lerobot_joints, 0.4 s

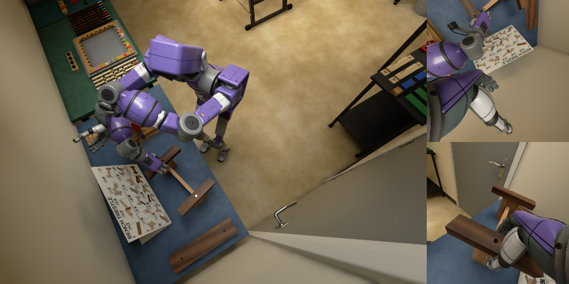R joints 104 31 -86 90 -74 63 161, 470 6 987, -26 -2 -97, 23 97 -8, 63, tips 15 8 124, 21 86 125, 4 86 126, -13 86 121. L joints 132 -1 -65 76 55 -93 -124, 590 -122 1373, 97 -25 0, 0 -2 100, 87, tips 15 4 124, 21 -98 126, 4 -98 125, -13 -98 122. Torso joints 460. Base. Camera 587 465 2111, -29 -23 -93, -49 87 -6
{"right_j1.pos": 103.8, "right_j2.pos": 30.6, "right_j3.pos": -85.8, "right_j4.pos": 89.5, "right_j5.pos": -74.1, "right_j6.pos": 62.9, "right_j7.pos": 161.2, "right_grip.pos": 65, "right_thumb_x.pos": 15.0, "right_thumb_y.pos": 8.0, "right_thumb_z.pos": 124.4, "right_index_x.pos": 21.1, "right_index_y.pos": 85.5, "right_index_z.pos": 125.5, "right_middle_x.pos": 3.9, "right_middle_y.pos": 85.7, "right_middle_z.pos": 125.5, "right_ring_x.pos": -12.5, "right_ring_y.pos": 85.8, "right_ring_z.pos": 121.1, "left_j1.pos": 131.6, "left_j2.pos": -1.2, "left_j3.pos": -65.3, "left_j4.pos": 75.8, "left_j5.pos": 55.4, "left_j6.pos": -92.5, "left_j7.pos": -124.2, "left_grip.pos": 90, "left_thumb_x.pos": 15.4, "left_thumb_y.pos": 3.8, "left_thumb_z.pos": 124.4, "left_index_x.pos": 20.8, "left_index_y.pos": -97.5, "left_index_z.pos": 125.6, "left_middle_x.pos": 4.1, "left_middle_y.pos": -97.8, "left_middle_z.pos": 125.5, "left_ring_x.pos": -12.5, "left_ring_y.pos": -98.3, "left_ring_z.pos": 121.7, "t1.pos": 460.0, "forward.pos": 0.0, "left.pos": 0.0, "turn_left.pos": 0.0}

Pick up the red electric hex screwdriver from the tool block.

{"right_j1.pos": 103.7, "right_j2.pos": 30.6, "right_j3.pos": -85.8, "right_j4.pos": 89.5, "right_j5.pos": -74.1, "right_j6.pos": 62.9, "right_j7.pos": 161.1, "right_grip.pos": 65, "right_thumb_x.pos": 15.0, "right_thumb_y.pos": 8.4, "right_thumb_z.pos": 124.4, "right_index_x.pos": 21.3, "right_index_y.pos": 85.8, "right_index_z.pos": 125.6, "right_middle_x.pos": 3.7, "right_middle_y.pos": 85.7, "right_middle_z.pos": 125.5, "right_ring_x.pos": -12.5, "right_ring_y.pos": 86.2, "right_ring_z.pos": 121.1, "left_j1.pos": 126.5, "left_j2.pos": 8.7, "left_j3.pos": -63.9, "left_j4.pos": 88.9, "left_j5.pos": 56.8, "left_j6.pos": -93.8, "left_j7.pos": -122.7, "left_grip.pos": 94, "left_thumb_x.pos": 15.4, "left_thumb_y.pos": 5.8, "left_thumb_z.pos": 124.4, "left_index_x.pos": 20.8, "left_index_y.pos": -99.5, "left_index_z.pos": 125.6, "left_middle_x.pos": 4.1, "left_middle_y.pos": -99.8, "left_middle_z.pos": 125.5, "left_ring_x.pos": -12.5, "left_ring_y.pos": -100.3, "left_ring_z.pos": 121.7, "t1.pos": 460.0, "forward.pos": 0.0, "left.pos": 0.0, "turn_left.pos": 0.0}
